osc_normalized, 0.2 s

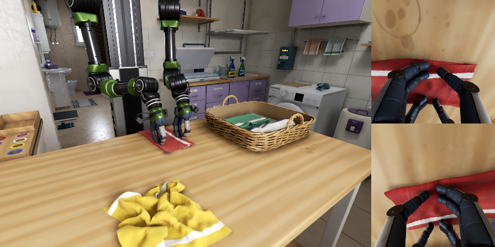R 506 -62 898, -3 9 -100, -100 0 3, 14, tips 0 -16 145, 12 15 146, -12 15 147. L 507 43 898, -2 -9 -100, 100 0 -2, 14, tips 0 16 146, 12 -15 146, -12 -15 147. Base. Camera 1190 -361 1263, -79 49 -36, 53 85 0

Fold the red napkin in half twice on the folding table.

[0.003, 0.000, 0.000, 0.000, 0.000, 0.000, 0.75, 0.000, 0.000, 0.000, 0.000, 0.000, 0.000, 0.000, 0.000, 0.000, 0.016, 0.003, 0.000, 0.000, 0.000, 0.000, 0.72, 0.000, 0.000, 0.000, 0.000, 0.000, 0.000, 0.000, 0.000, 0.000, 0.000, 0.000, 0.000]
